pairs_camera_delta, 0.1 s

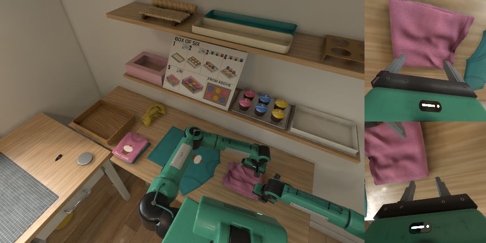R 420 409 995, 2 51 86, 87 41 -27, 55. L 404 301 1097, -6 64 77, -87 -41 27, 104. Base. Camera 1091, 0 -66 -75

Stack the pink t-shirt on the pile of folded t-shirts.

R: position x=+0 y=-7 z=+9 rotation rx=-0.7 ry=-0.3 rz=+0.3 | L: position x=+32 y=+3 z=-4 rotation rx=+0.2 ry=+0.2 rz=-0.2 grip=-38 | base forward=+0 left=+0 turn_left=+0.0
